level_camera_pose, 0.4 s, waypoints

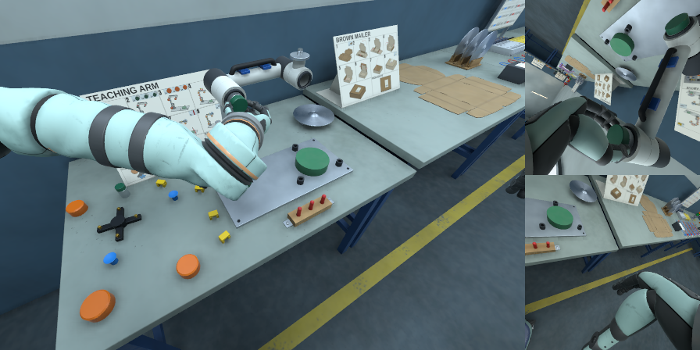R 347 225 164, -19 94 -28, 53 34 77, 81, tips 13 -10 103, 18 89 104, 3 90 105. L -45 210 382, -46 -4 89, -83 -35 -44, 28, tips 13 -18 104, 18 -59 105, 4 -59 105. Base. Head 0 36. Camera 552, 0 72 69, 100 0 0
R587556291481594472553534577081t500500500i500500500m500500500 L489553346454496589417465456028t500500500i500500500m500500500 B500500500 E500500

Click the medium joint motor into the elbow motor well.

R587556291481594472554534577081 L489552344454496589417466456036t500504500i501494500m500495500
